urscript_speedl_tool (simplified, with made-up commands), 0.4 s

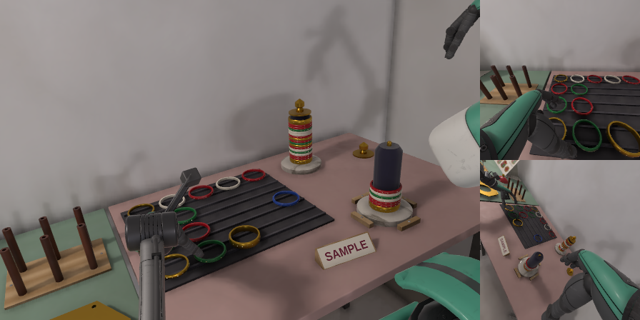R 446 141 712, 1 100 0, -81 0 58, 96, tips 15 -12 123, 21 106 124, 4 106 125, -13 107 122, -28 104 102. L -160 437 606, 32 82 48, 77 7 -64, 86, tips 15 4 125, 24 -97 125, 6 -97 125, -10 -40 66, -21 -39 59. Base. Camera 507, -4 41 91, 100 9 0

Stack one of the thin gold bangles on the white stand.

right: speedl(in_tool([0.000, 0.000, 0.000, 0.00, 0.00, 0.00]), a=5)
right: rq_move(0)
right: set_thumb([0.000, 0.000, 0.000])
right: set_index([0.000, 0.000, 0.000])
right: set_middle([0.000, 0.000, 0.000])
right: set_ring([0.000, 0.000, 0.000])
right: set_little([0.000, 0.000, 0.000])
left: speedl(in_tool([-0.033, -0.020, -0.005, 0.01, 0.00, -0.02]), a=5)
left: rq_move(27)
left: set_thumb([0.000, 0.000, 0.000])
left: set_index([0.000, 0.000, 0.000])
left: set_middle([0.000, 0.000, 0.000])
left: set_ring([0.000, 0.000, 0.000])
left: set_little([0.000, 0.000, 0.000])
set_base([0.000, 0.000, 0.000])
